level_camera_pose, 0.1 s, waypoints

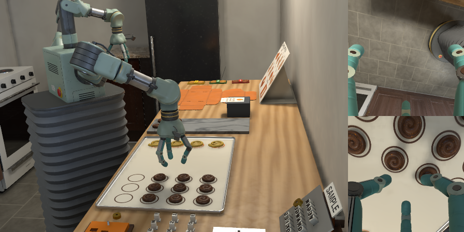R -44 583 1326, 0 100 -1, -96 0 27, 56, tips 0 -36 147, 31 18 146, -31 18 147. L -342 404 2404, 0 100 0, 53 0 -85, 142, tips 0 82 147, 71 -41 147, -71 -41 147. Base. Camera 651, -2 31 95, 100 7 0
R489646582500600499404500527056t500500500i500500500m500500500 L414601851500600500553500415142t500500500i500500500m500500500 B500500500

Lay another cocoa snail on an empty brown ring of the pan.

R493646595500600500404500527056 B499500500
